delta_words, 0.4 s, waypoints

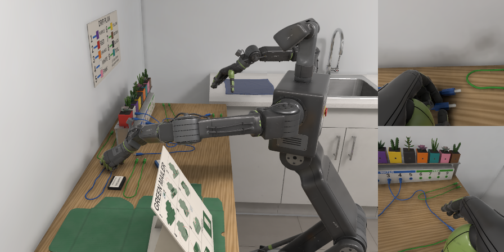R 165 565 1708, -27 91 -33, -77 0 64, 96, tips 15 -12 123, 21 106 124, 4 106 125, -13 107 122, -28 104 102. L -323 767 1294, -17 90 40, 93 1 37, 4, tips 18 -32 106, 18 -59 108, 7 -44 74, -10 -40 66, -21 -39 59. Base. Camera 764, 0 41 91, 100 1 0

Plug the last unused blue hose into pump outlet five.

Rt500500500i500500500 L right 1 tipaway 0 close 4t501489495i502511495m500500495r500500495l501499496 B500500500
